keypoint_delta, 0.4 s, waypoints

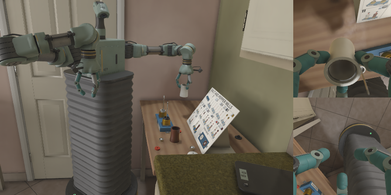R -233 281 857, 0 100 0, -61 0 80, 43, tips 0 -30 147, 26 14 146, -26 15 146. L 273 372 1340, 1 100 0, 35 0 -94, 44, tips 0 30 146, 25 -15 146, -28 -16 146. Base. Camera 605, 1 33 95, 100 -4 0

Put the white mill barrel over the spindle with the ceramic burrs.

R500500500503500496497500503t500500500i501500500m499500500 L369467453493500513503500486t500485494i480511491m521512491 B500500500
